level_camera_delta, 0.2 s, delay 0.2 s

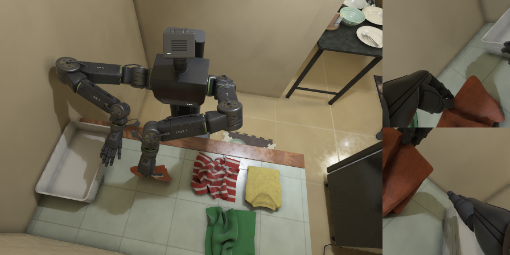R -314 924 353, -6 98 -18, -31 -19 -93, 25, tips 47 87 62, 23 120 82, 4 129 86, -15 121 82, -33 103 72. L -166 857 249, 1 100 3, 32 -3 95, 0, tips 13 -34 105, 19 -44 106, 3 -43 106, -11 -38 103, -24 -40 91. Base. Camera 1909, 2 89 46, 100 -2 0

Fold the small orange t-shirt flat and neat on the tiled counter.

R500500500500500500501t500500500i500500500m500500500r500499501l500500500 L512450519497499500501t504466480i497521490m501510494r500499500l500500500 B500500500
